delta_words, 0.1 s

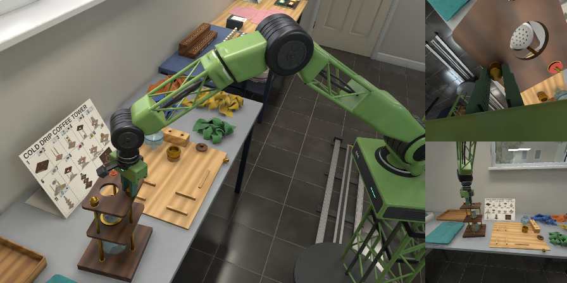R -164 868 796, 0 100 0, -79 0 61, 22. Base. Camera 1189, 7 63 78, 99 -10 0

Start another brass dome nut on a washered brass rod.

R left 1 down 1 cw 20 close 21 B500500500
